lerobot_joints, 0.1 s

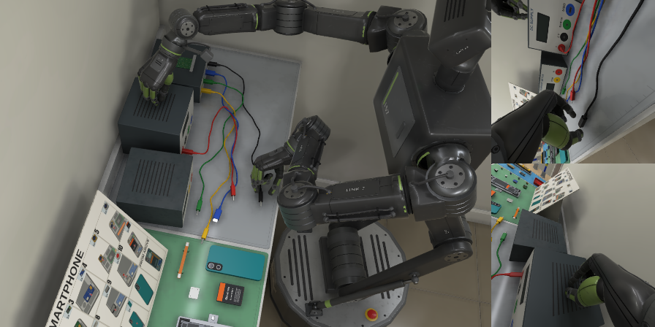R joints 69 31 -56 56 84 -62 -34, 655 -206 166, 4 4 -100, 68 73 6, 0, tips 15 37 125, 16 56 126, 7 44 74, -10 40 66, -21 39 60. L joints 65 -3 -112 99 28 -114 86, 364 1 32, 11 59 -80, -99 16 -2, 14, tips 15 -27 125, 15 -67 125, 7 -44 74, -10 -40 66, -21 -39 60. Torso joints 459. Base. Camera 562 750 1345, -10 -53 -84, -100 5 8
{"right_j1.pos": 68.8, "right_j2.pos": 31.2, "right_j3.pos": -56.3, "right_j4.pos": 55.5, "right_j5.pos": 83.8, "right_j6.pos": -62.3, "right_j7.pos": -34.2, "right_grip.pos": 0, "right_thumb_x.pos": 15.0, "right_thumb_y.pos": 37.2, "right_thumb_z.pos": 124.9, "right_index_x.pos": 16.3, "right_index_y.pos": 56.2, "right_index_z.pos": 125.5, "right_middle_x.pos": 6.6, "right_middle_y.pos": 43.8, "right_middle_z.pos": 74.2, "right_ring_x.pos": -9.7, "right_ring_y.pos": 39.9, "right_ring_z.pos": 66.1, "right_little_x.pos": -21.5, "right_little_y.pos": 38.9, "right_little_z.pos": 59.7, "left_j1.pos": 65.4, "left_j2.pos": -2.7, "left_j3.pos": -112.3, "left_j4.pos": 99.0, "left_j5.pos": 27.6, "left_j6.pos": -113.8, "left_j7.pos": 86.0, "left_grip.pos": 14, "left_thumb_x.pos": 15.0, "left_thumb_y.pos": -26.7, "left_thumb_z.pos": 124.6, "left_index_x.pos": 15.4, "left_index_y.pos": -66.9, "left_index_z.pos": 125.0, "left_middle_x.pos": 6.6, "left_middle_y.pos": -43.9, "left_middle_z.pos": 73.9, "left_ring_x.pos": -9.6, "left_ring_y.pos": -39.9, "left_ring_z.pos": 65.7, "left_little_x.pos": -21.3, "left_little_y.pos": -39.4, "left_little_z.pos": 59.5, "t1.pos": 459.5, "forward.pos": 0.0, "left.pos": 0.0, "turn_left.pos": 0.0}

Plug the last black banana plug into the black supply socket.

{"right_j1.pos": 67.2, "right_j2.pos": 30.6, "right_j3.pos": -56.5, "right_j4.pos": 54.2, "right_j5.pos": 83.9, "right_j6.pos": -61.0, "right_j7.pos": -35.7, "right_grip.pos": 0, "right_thumb_x.pos": 14.9, "right_thumb_y.pos": 38.9, "right_thumb_z.pos": 124.8, "right_index_x.pos": 16.3, "right_index_y.pos": 56.3, "right_index_z.pos": 125.5, "right_middle_x.pos": 6.6, "right_middle_y.pos": 43.8, "right_middle_z.pos": 74.3, "right_ring_x.pos": -9.8, "right_ring_y.pos": 39.9, "right_ring_z.pos": 66.2, "right_little_x.pos": -21.0, "right_little_y.pos": 38.9, "right_little_z.pos": 59.0, "left_j1.pos": 63.4, "left_j2.pos": -1.8, "left_j3.pos": -111.5, "left_j4.pos": 99.2, "left_j5.pos": 23.7, "left_j6.pos": -113.1, "left_j7.pos": 82.7, "left_grip.pos": 14, "left_thumb_x.pos": 14.9, "left_thumb_y.pos": -26.6, "left_thumb_z.pos": 124.6, "left_index_x.pos": 15.3, "left_index_y.pos": -67.1, "left_index_z.pos": 125.0, "left_middle_x.pos": 6.6, "left_middle_y.pos": -44.0, "left_middle_z.pos": 73.7, "left_ring_x.pos": -9.6, "left_ring_y.pos": -39.8, "left_ring_z.pos": 65.7, "left_little_x.pos": -21.1, "left_little_y.pos": -39.4, "left_little_z.pos": 59.0, "t1.pos": 459.3, "forward.pos": 0.1, "left.pos": 0.1, "turn_left.pos": 0.0}
